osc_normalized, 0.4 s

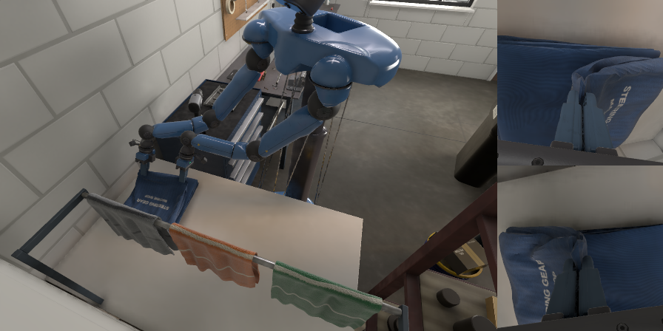R 732 -281 960, 40 16 -90, -64 -66 -40, 7. L 580 -130 960, 39 15 -91, 64 66 39, 6. Base. Camera 688 718 1902, -34 -59 -74, -85 52 -2

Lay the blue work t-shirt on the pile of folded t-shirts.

[-0.127, -0.131, -0.192, -0.120, 0.120, -0.005, 0.91, -0.126, -0.131, -0.191, -0.115, 0.119, 0.003, 0.90, 0.000, 0.000, 0.000]
